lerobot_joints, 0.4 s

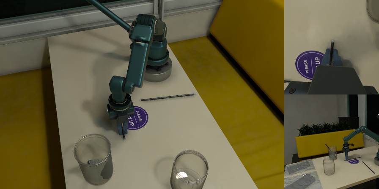R joints -14 47 81 0 52 -28, 348 43 12, 0 0 -100, 66 -75 0, 7. Camera 795 354 789, -60 -31 -74, -46 89 0
{"j1.pos": -13.7, "j2.pos": 46.6, "j3.pos": 81.1, "j4.pos": 0.0, "j5.pos": 52.4, "j6.pos": -27.8, "grip.pos": 9}

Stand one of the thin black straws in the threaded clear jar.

{"j1.pos": -13.7, "j2.pos": 45.8, "j3.pos": 80.9, "j4.pos": 0.4, "j5.pos": 53.1, "j6.pos": -29.0, "grip.pos": 5}
